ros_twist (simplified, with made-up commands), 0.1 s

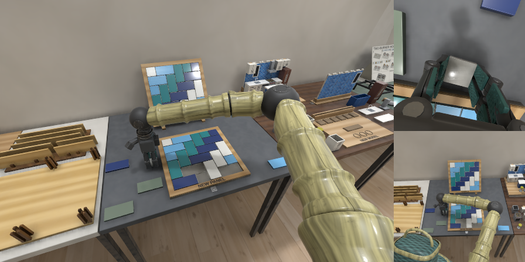R 709 70 22, 0 0 -100, 100 4 0, 47. Base. Camera 134 -18 631, 76 -16 -63, -21 -98 0

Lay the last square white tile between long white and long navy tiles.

twist: {linear: {x: -0.019, y: -0.022, z: 0.073}, angular: {x: 0.00, y: 0.00, z: 0.04}}
gripper: {position: 0.038}
cmd_vel: {linear: {x: 0.000, y: 0.000}, angular: {z: 0.00}}
